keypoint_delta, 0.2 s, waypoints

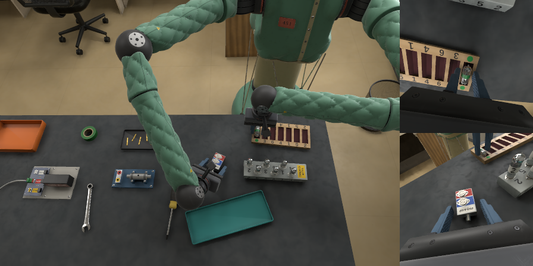R -17 936 385, 37 60 71, 88 1 -47, 62. L 151 926 519, 0 100 0, -99 0 16, 28. Camera 954, -7 87 49, 100 8 0

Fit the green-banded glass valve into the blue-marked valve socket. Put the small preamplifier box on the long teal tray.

R502503502 L501502499
